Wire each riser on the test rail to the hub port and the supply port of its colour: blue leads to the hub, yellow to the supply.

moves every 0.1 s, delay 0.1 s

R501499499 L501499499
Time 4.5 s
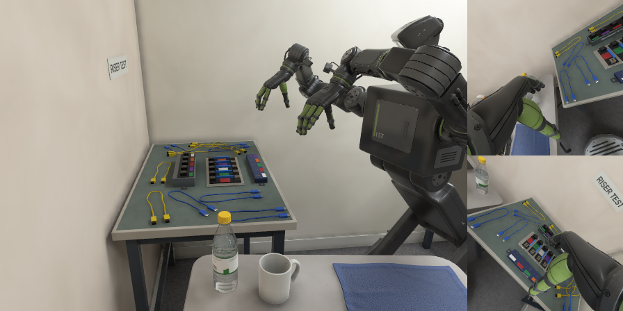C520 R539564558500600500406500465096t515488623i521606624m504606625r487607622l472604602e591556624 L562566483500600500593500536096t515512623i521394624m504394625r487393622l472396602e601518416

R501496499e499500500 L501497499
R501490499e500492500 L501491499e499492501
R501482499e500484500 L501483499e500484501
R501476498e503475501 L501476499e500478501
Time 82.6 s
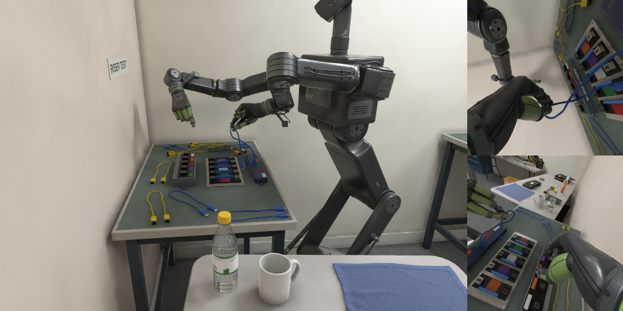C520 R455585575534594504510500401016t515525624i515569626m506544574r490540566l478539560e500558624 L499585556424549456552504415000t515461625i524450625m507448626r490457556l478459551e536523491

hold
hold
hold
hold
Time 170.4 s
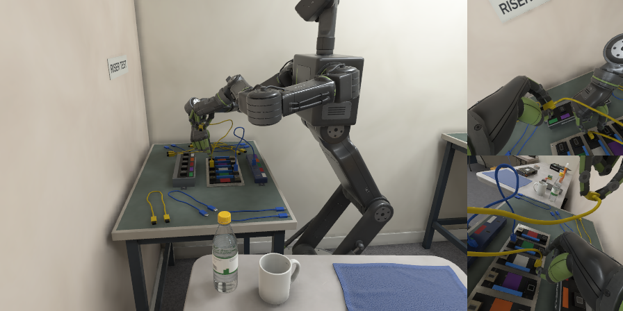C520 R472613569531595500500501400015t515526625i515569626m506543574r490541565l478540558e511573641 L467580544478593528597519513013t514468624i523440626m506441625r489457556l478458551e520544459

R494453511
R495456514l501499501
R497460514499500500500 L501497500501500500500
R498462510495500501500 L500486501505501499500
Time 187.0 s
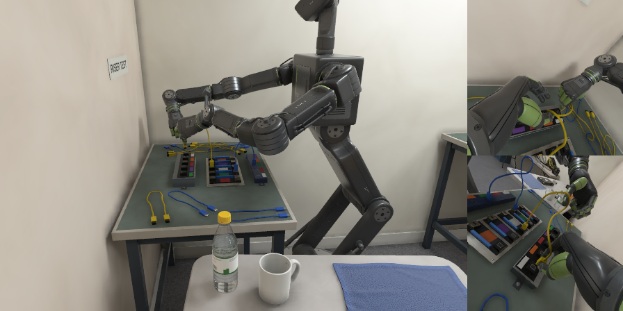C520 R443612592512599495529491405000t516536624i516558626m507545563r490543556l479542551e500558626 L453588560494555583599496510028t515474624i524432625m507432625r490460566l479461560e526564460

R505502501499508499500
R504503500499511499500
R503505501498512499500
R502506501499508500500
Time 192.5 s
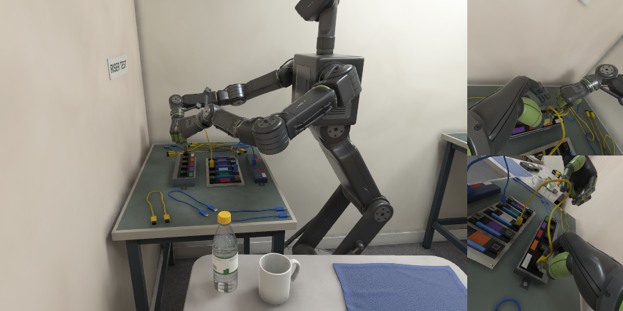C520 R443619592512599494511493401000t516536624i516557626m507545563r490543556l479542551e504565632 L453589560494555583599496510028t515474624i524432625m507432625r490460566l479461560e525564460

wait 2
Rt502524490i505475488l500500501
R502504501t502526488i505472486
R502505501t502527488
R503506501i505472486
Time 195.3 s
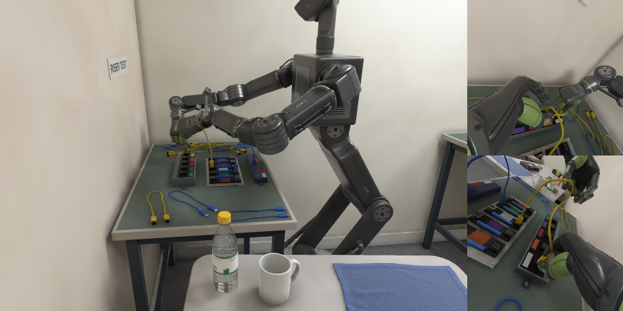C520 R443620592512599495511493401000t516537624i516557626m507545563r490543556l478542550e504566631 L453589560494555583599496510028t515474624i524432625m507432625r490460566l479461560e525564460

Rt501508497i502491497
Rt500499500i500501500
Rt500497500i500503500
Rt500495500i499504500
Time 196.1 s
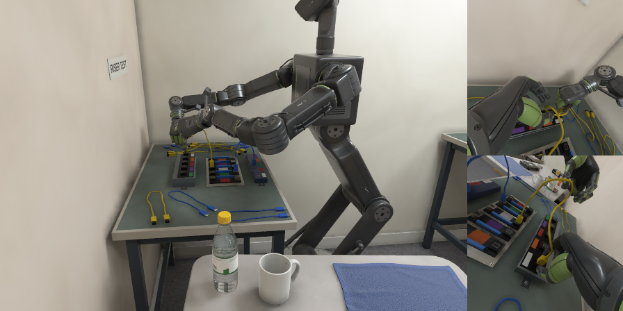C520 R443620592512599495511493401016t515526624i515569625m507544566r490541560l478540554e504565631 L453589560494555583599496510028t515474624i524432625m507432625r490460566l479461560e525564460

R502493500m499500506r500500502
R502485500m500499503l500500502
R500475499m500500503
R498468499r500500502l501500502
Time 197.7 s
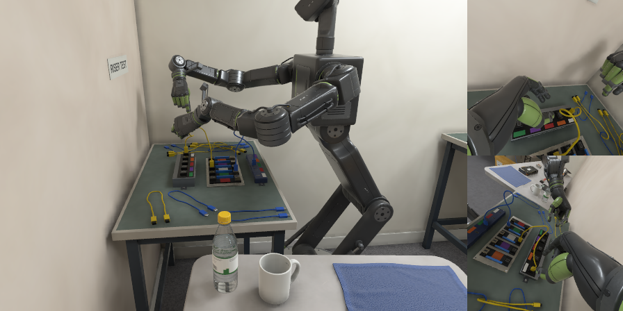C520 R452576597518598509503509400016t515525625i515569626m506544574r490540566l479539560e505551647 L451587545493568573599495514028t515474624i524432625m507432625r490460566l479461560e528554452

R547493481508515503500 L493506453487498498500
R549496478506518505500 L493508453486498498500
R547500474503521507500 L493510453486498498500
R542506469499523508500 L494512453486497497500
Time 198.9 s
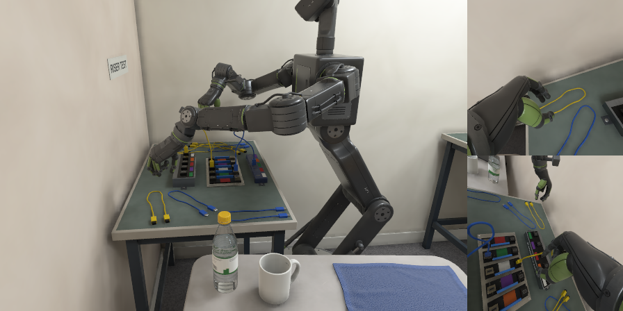C520 R475583574500600501437500422016t515525625i515569626m506544574r490540566l479539560e517564658 L441606483498598522596496526028t515474624i524432625m507432625r490460566l479461560e533547444

L495530466487497498500
L496530474488498498500
L498527483491499499500
L499520492495499500500
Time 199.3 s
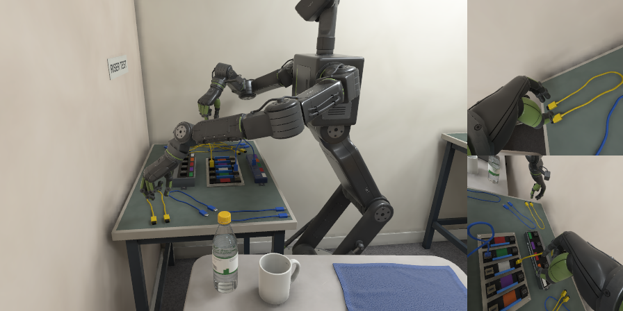C520 R475583574500600501437501422016t515525625i515569626m506544574r490540566l479539560e517564658 L439619469501600504595498530028t515474624i524432625m507432625r490460566l479461560e531550447

L500513497
L501506499
L501501500499500500500
hold
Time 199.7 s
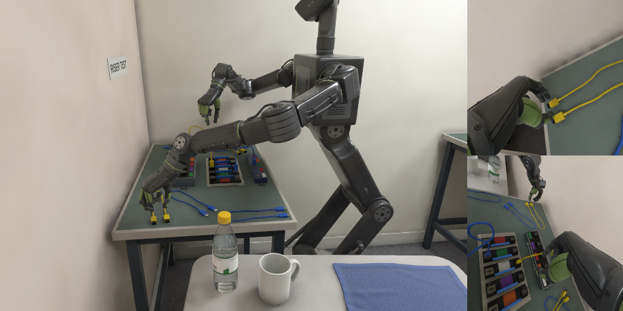C520 R475583574500600501437501422016t515525625i515569626m506544574r490540566l479539560e517564658 L439625467501600501595499531028t515474624i524432625m507432625r490460566l479461560e530552449

hold
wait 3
R501499501
R500500501
hold
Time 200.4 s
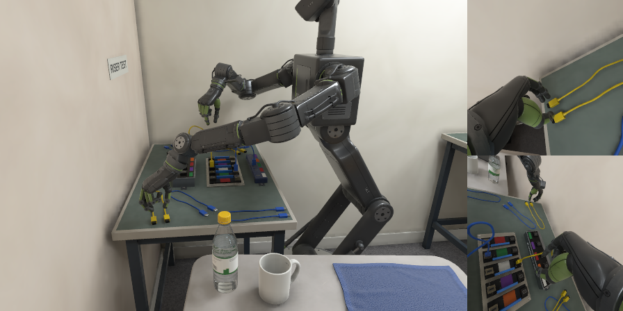C520 R475583574500600501437501422016t515525625i515569626m506544574r490540566l479539560e517564658 L439625467501600500595499531028t515474624i524432625m507432625r490460566l479461560e530552449

hold
hold
L494509497500501501500
L487519495
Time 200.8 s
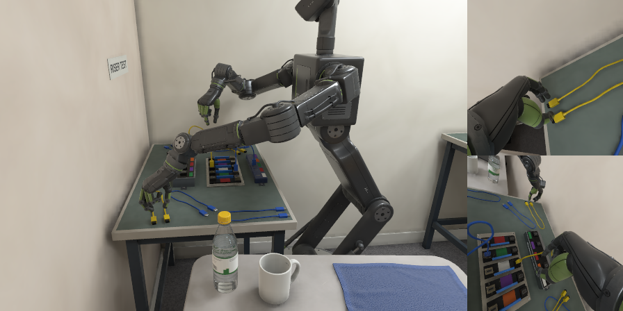C520 R475584574500600501437501422016t515525625i515569626m506544574r490540566l479539560e517564658 L437626467501600500595499530028t515474624i524432625m507432625r490460566l479461560e530553450

L490522496500501501500
L497517499
L501511500
L502506500
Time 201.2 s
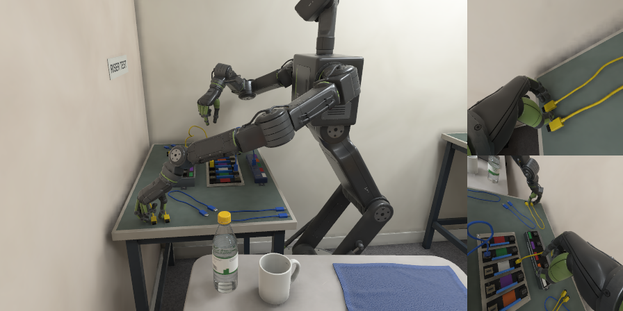C520 R474584574500600501437501422016t515525625i515569626m506544574r490540566l479539560e517564658 L434634466500600500596500529028t515474624i524432625m507432625r490460566l479461560e527557454

hold
hold
Lt500495500i500505500m500504500
hold
Lt500495500i500505500m500505500
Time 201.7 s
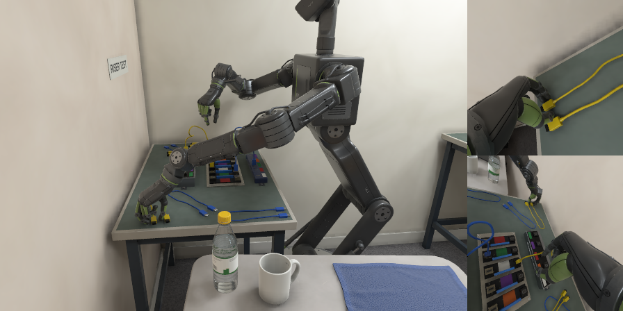C520 R475584575500600501437501422016t515525625i515569626m506544574r490540566l479539560e517564658 L435635466500600500596500529023t515473625i524434625m507434625r490460566l479461560e527558454

Lt500495500i500505500m500505500
Lt500495500i500505500m500505500
Lt500495500i500505500m500505500
Lt500497499i499501500m500501500
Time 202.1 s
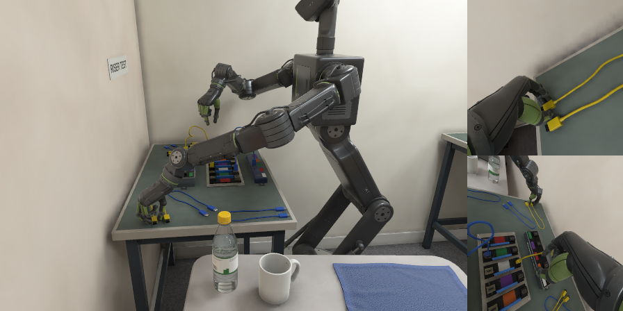C520 R475584575500600501437501422016t515525625i515569626m506544574r490540566l479539560e517564658 L435635466500600500596500529015t515469625i524440626m507439625r490460566l479461560e527558454

Lt501492498i499503499m500502499r500500499l500500499
Lt501487496i499505498m499504498r500500497l501500497
Lt501485495i499506497m499505497
Lr500500497l501499497
Li499508498m500507498r500500497l501500497
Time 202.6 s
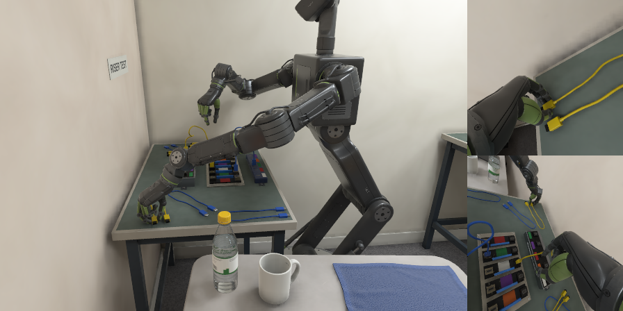C520 R475584574500600501437501422016t515525625i515569626m506544574r490540566l479539560e517564658 L435635466500600500596500529013t515467624i524440625m506440625r490460563l479461557e527558454

Lm500507498r500500497l500500498
Lr500500497l500500498
hold
R502498499499501500500 L501498501r500499497l500499498
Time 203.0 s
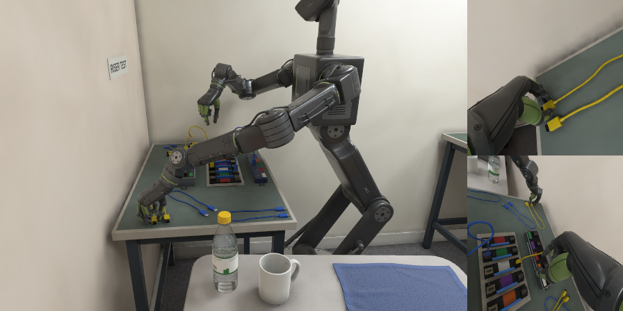C520 R475584574500600501437501422016t515525625i515569626m506544574r490540566l479539560e517564658 L435635465500600500596500529012t515467624i524441626m506440625r490460560l479461554e527558454

R505493490498502499500 L501491501
R508489479497503497500 L501482500
R513493466496505496500 L502469498501501500500r500499499l500499499
R516500456495506495500 L503458497502503501500
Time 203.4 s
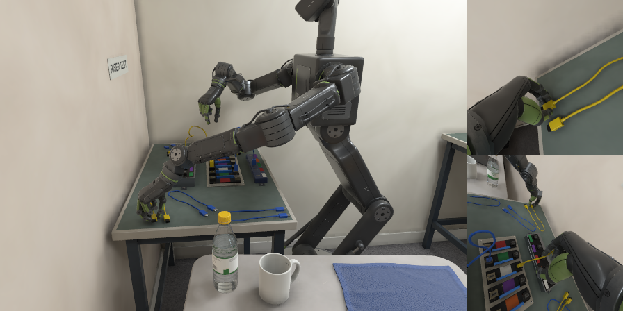C520 R477581568503600497434500425016t515525625i515569626m506544574r490540566l479539560e513565652 L435630466500600500596500529012t515467624i525441626m506440625r490459557l479460552e528554452

R517507452494506494500 L504450496504504502500e510475482
R517511453494506494500 L506446495505505502500t502486496r499499499l500499499
R517513454494506495500 L507445494505506502500
R517515455494506495500 L508445494505506503500
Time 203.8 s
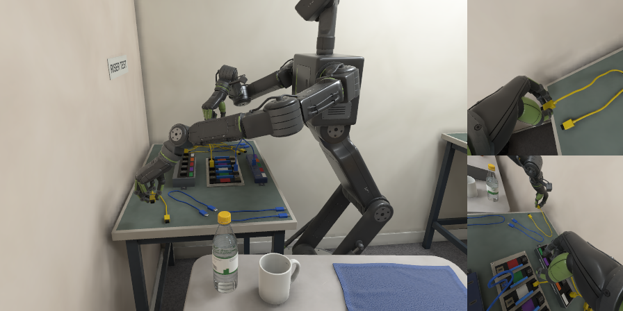C520 R484585547510599488428500431016t515525625i515569626m506544574r490540566l479539560e508571637 L436609464497600506597501523012t515467624i525441626m506440625r490458556l478458551e534544443

R516518455494506495500 L509445493505506503500
R515519457494506495500 L509445492505506502500
R514520463494506495500 L508445493505506502500
R512521470495505495500 L508445493505506503500
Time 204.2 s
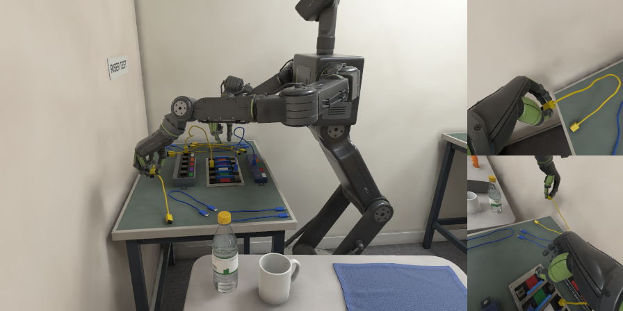C520 R491593527516596479422500437016t515525625i515569626m506544574r490540566l479539560e509579622 L439586460494599514599504515012t515468624i525441626m506440625r490458556l478458551e541537437

R508520481496504497500e506512487 L507445494505506503500
R504515490497503498500 L507445495505506502500
R502508497 L506446496505506502500
L506445496505506502500
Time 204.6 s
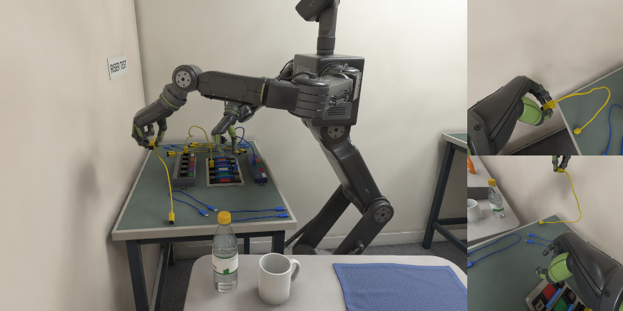C520 R494600519520594473419501442016t515525625i515569626m506544574r490540566l479539560e512583619 L442563458492597522600507506012t515468624i525441626m506440625r490458556l478458551e544531435

L505445496504505502500
L504445497504504502500e493479507
L503446499e491476510
L503448500
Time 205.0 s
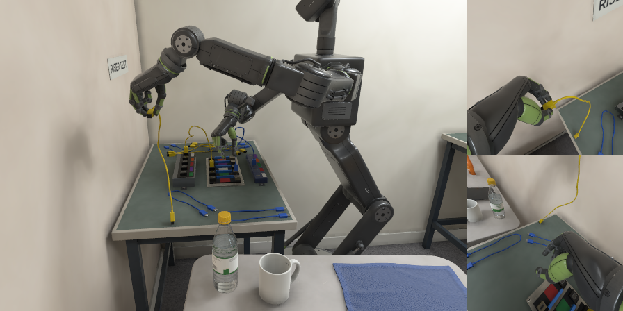C520 R494601519520594473419500442016t515525625i515569626m506544574r490540566l479539560e512584619 L443540456491595528600510500012t515468624i525441626m506440625r490458556l478458551e542522438

L502457502
L505467503
L521476509
L540480515
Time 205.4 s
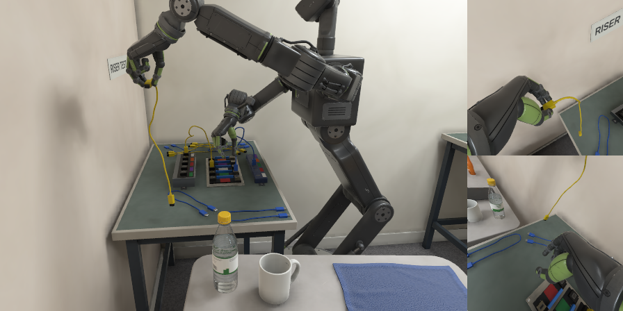C520 R494601519520594473419500442016t515525625i515569626m506544574r490540566l479539560e512584619 L445523456491595529600510500012t515468624i525441626m506440625r490458556l478458551e542516440

L550484518
L551486520
L550489521500501500500
L548492521
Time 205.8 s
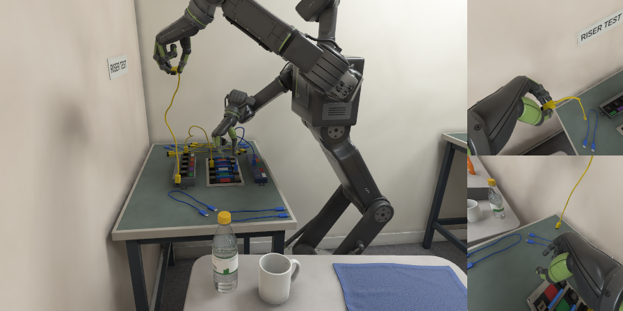C520 R494601519520594473419500442016t515525625i515569626m506544574r490540566l479539560e512584619 L465517464490595528599510500012t515468624i525441626m506440625r490458556l478458551e555517431

L548494521e529503488
L550496521
L551497520
L550497520500500499500
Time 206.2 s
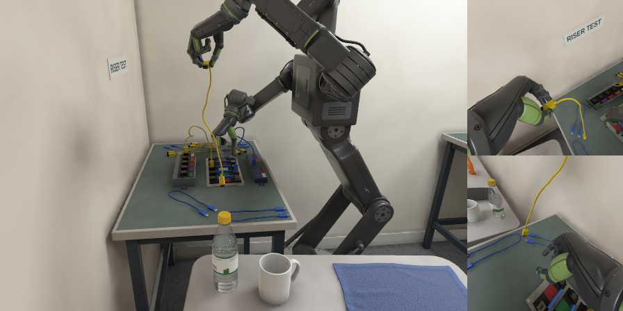C520 R494601519520594473419500442016t515525625i515569626m506544574r490540566l479539560e512583619 L486515472490595528599511500012t515468624i525441626m506440625r490458556l478458551e567519427

L547498520
L542499519
L528499512
L513499506i498508497m500507496r500499499
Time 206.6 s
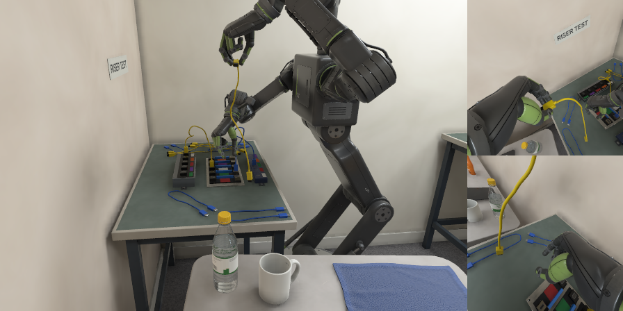C520 R494601519520594473419500442016t515525625i515569626m506544574r490540566l479539560e512583619 L504515480490595528599511500012t515468624i525441626m506440625r490458556l478458551e575521425

L504499503
hold
hold
hold
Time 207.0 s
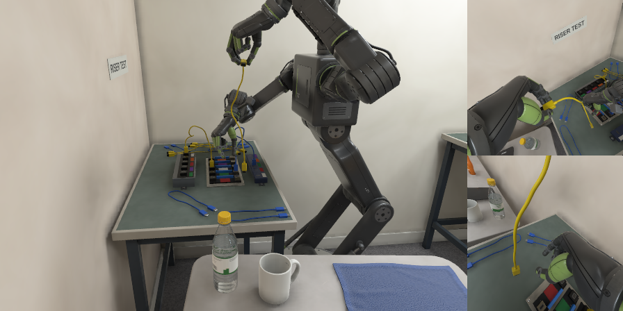C520 R494601519520594473419500442016t515525625i515569626m506544574r490540566l479539560e512583619 L506515480491595528600510500012t515468624i524441625m507441624r490457556l478458551e575521425

hold
hold
L501499502
R501499502 L501499503
